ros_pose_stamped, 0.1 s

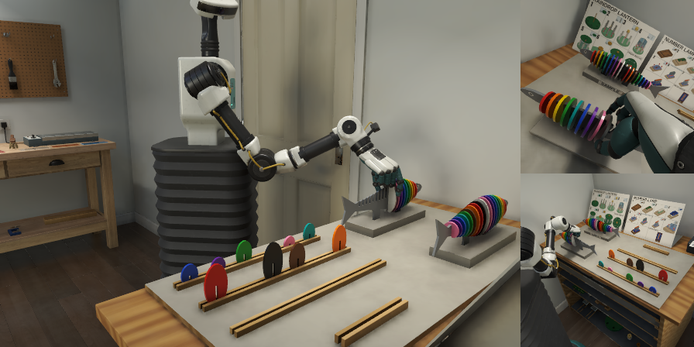R 593 -238 116, 18 15 -97, 72 -70 3, 34, tips 14 13 124, 15 80 125, 6 45 63, -10 43 56, -22 42 51. Base. Camera 351 -1474 439, -12 97 -22, 99 12 -1
pose: {position: {x: 0.5935, y: -0.2379, z: 0.1160}, orientation: {x: -0.914, y: -0.387, z: -0.115, w: 0.035}}
gripper: {position: 0.0342}
thumb: {thumb_x: 0.0142, thumb_y: 0.0129, thumb_z: 0.1243}
index: {index_x: 0.0152, index_y: 0.0796, index_z: 0.1254}
middle: {middle_x: 0.0064, middle_y: 0.0447, middle_z: 0.0628}
ring: {ring_x: -0.0099, ring_y: 0.0431, ring_z: 0.0561}
little: {little_x: -0.0218, little_y: 0.0416, little_z: 0.0506}
base: {forward: 0.0000, left: 0.0000, turn_left: 0.000}

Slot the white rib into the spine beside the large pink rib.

pose: {position: {x: 0.5940, y: -0.2381, z: 0.1297}, orientation: {x: -0.914, y: -0.387, z: -0.115, w: 0.034}}
gripper: {position: 0.0408}
thumb: {thumb_x: 0.0143, thumb_y: 0.0092, thumb_z: 0.1242}
index: {index_x: 0.0151, index_y: 0.0851, index_z: 0.1254}
middle: {middle_x: 0.0064, middle_y: 0.0437, middle_z: 0.0673}
ring: {ring_x: -0.0099, ring_y: 0.0426, ring_z: 0.0591}
little: {little_x: -0.0213, little_y: 0.0401, little_z: 0.0536}
base: {forward: 0.0000, left: 0.0001, turn_left: 0.000}
